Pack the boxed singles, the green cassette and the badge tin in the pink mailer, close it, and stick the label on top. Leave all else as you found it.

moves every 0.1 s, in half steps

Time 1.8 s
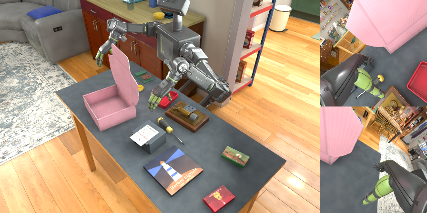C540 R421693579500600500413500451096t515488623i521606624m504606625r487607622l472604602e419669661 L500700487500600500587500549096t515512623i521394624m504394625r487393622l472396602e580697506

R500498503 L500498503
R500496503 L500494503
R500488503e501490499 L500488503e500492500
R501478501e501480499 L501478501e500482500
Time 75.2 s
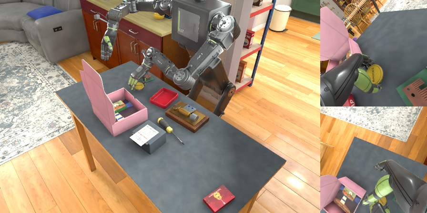C540 R423674569511560421442569544096t516488623i521606624m504607625r487607621l472605602e456637668 L466721557499600499588501547061t515492624i521416625m504416625r488421622l472396603e531675504

L499422475500496500500e484468477
L494428448499494501500e481446455
L489438424500492503500e494446442
L487448411500492503500e509460440
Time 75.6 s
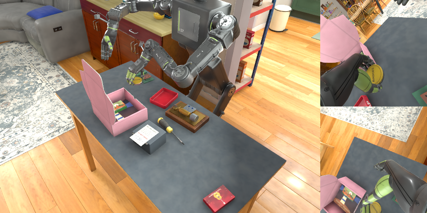C540 R423673569511560421442569544096t516488623i521606624m504607625r487607621l472605602e456636668 L464704547498600499586503551061t515492624i521416625m504416625r488421622l472396603e529665495

L489462406500494500500e521470443
L486468403500494500500
L485474399
L484484400500496500500
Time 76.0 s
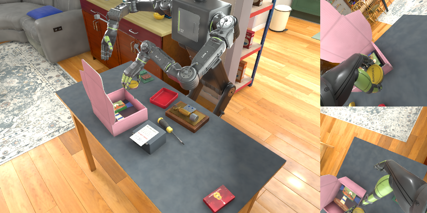C540 R423673569511560421442569544096t516488623i521606624m504607625r487607621l472605602e456636668 L461697525498600499584503554061t515492624i521416625m504416625r488421622l472396603e535660482

L482490399500494500500
L481494397500494500500
L478498398500492500500
L477506405500492500500
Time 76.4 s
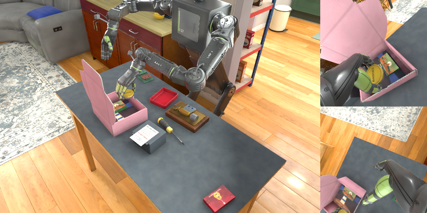C540 R423673569511560421442569544096t516488623i521606624m504607625r487607621l472605602e456636668 L455697503499600499582502558061t515492624i521416625m504416625r488421622l472396603e541656475

L480528421500494500500
L487550444501496501500
L495566470
L501570490499498501500
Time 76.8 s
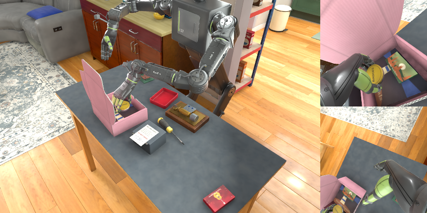C540 R423673569511560421442569544096t516488623i521606624m504607625r487607621l472605602e456636669 L452707490499600499580501560061t515492624i521416625m504416625r488421622l472396603e544659475

L503558500
L503546500
L503534500
L504526501
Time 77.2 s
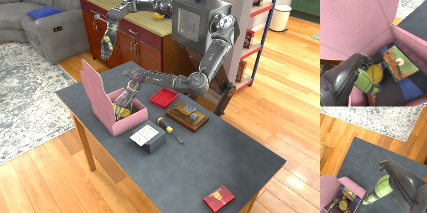C540 R423673569511560421442569544096t516488623i521606624m504607625r487607621l472605602e456636669 L452718490499600499579502561061t515492624i521416625m504416625r488421622l472396603e545664477

L503514500
hold
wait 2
L503500500
L503502500
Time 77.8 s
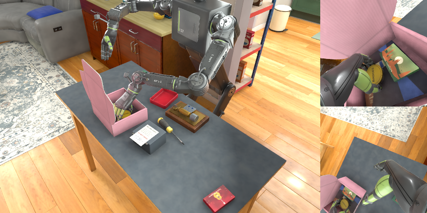C540 R423673569511560421442569544096t516488623i521606624m504607625r487607621l472605602e456636669 L452720490498600499579502561061t515492624i521416625m504416625r488421622l472396603e545665478

hold
hold
Rt499516501i500489501m500488500r500487500l501491505 Lt501490500i500506500m500503500
Lt500501500i500501500m500501500
Rt500514500i500487500m500488500r500488500l501491504 Lt500502500i500498500m500498500r500498500
